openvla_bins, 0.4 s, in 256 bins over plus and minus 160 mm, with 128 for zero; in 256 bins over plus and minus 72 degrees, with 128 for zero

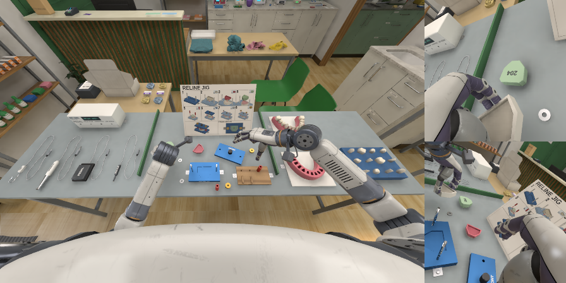R 146 32 598, -32 53 78, -76 -64 13, 96, tips 15 -12 123, 23 106 124, 6 106 125, -10 40 66, -21 39 60. L -215 81 699, -1 58 81, 63 63 -45, 54, tips 15 -12 124, 24 -80 126, 7 -80 125, -10 -42 56, -22 -42 51. Base. Head 0 54. Camera 712, 0 -58 -81

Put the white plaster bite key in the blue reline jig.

128 128 128 128 128 128 255 128 128 128 128 128 128 128 128 128 128 128 128 128 128 128 196 124 99 128 147 154 103 128 128 128 128 128 128 128 128 128 128 127 127 128 128 128 128 128 128 128 128
